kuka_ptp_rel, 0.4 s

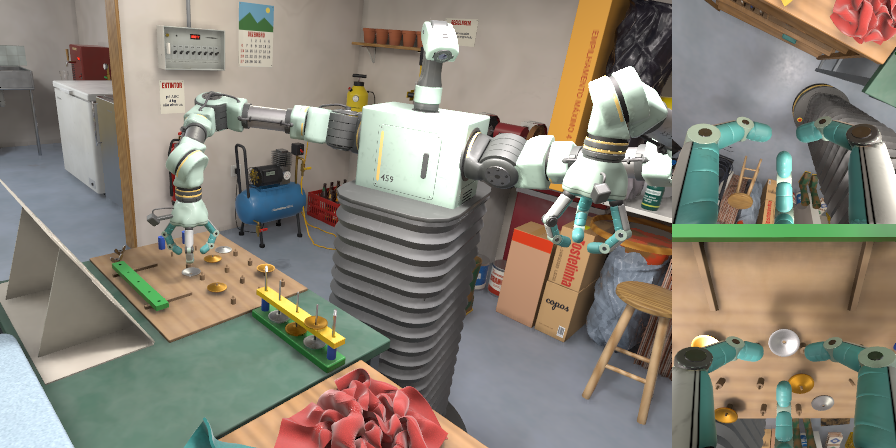R joints 100 67 -114 108 -117 88 -32, 432 -393 878, 0 0 -100, -69 -73 0, 50, tips 0 -33 134, 29 16 134, -28 16 134. L joints 149 78 -120 118 -121 140 -63, 324 420 1119, 0 0 -100, 64 -77 0, 31, tips 0 23 132, 20 -12 133, -20 -12 133. Torso joints 352. Base. Camera 1163 464 1410, -80 -49 -36, -54 84 8

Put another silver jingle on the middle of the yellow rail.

R: PTP_REL {A1 -1.25, A2 -0.17, A3 -0.07, A4 -0.31, A5 -0.22, A6 -1.33, A7 0.58}
R: GRIP(50.2)
L: GRIP(30.8)
